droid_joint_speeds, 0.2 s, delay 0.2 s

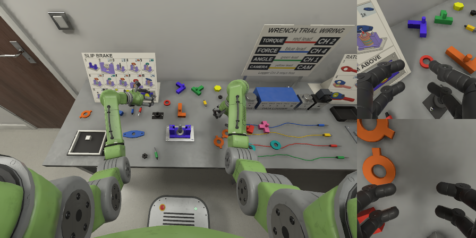R joints 5 25 7 77 53 -138 4, 571 -241 44, 0 0 -100, 73 69 0, 51, tips 18 -33 133, 18 34 133, -18 34 133, -18 -33 133. L joints 15 14 12 82 69 -91 64, 666 187 119, 60 -51 -62, -64 -77 0, 33, tips 18 25 147, 18 -25 146, -18 -25 146, -18 25 146. Torso joints 727. Base. Head 2 57. Camera 104 3 760, 54 2 -84, 4 -100 0

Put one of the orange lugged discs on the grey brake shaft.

[0.07, -0.35, 0.22, 0.31, 0.28, -0.38, 0.21, 0.60, 0.000, 0.000, 0.000, 0.000, 0.000, 0.000, 0.000, 0.000, 0.000, 0.000, 0.000, 0.000, 0.00, 0.00, 0.00, 0.00, 0.00, 0.00, 0.00, 0.74, 0.000, 0.000, 0.000, 0.000, 0.000, 0.000, 0.000, 0.000, 0.000, 0.000, 0.000, 0.000, 0.000, 0.000, 0.000, 0.00, 0.00, 0.00]
